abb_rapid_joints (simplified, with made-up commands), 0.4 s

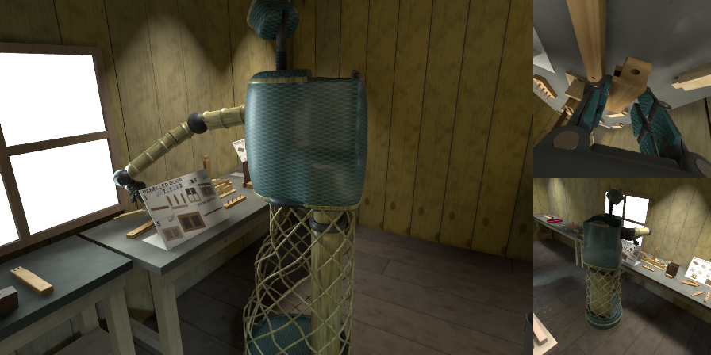R joints 83 20 60 62 85 96 -30, 838 -259 93, -27 -58 -77, 95 -30 -11, 40. Torso joints 820. Base. Camera -145 1304 738, 19 -94 -29, -98 -19 -4
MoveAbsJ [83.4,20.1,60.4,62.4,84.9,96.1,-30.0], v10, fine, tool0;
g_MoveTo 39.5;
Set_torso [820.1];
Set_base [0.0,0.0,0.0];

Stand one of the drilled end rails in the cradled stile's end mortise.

MoveAbsJ [87.7,30.1,63.2,73.6,88.6,93.5,-45.0], v200, fine, tool0;
g_MoveTo 29.7;
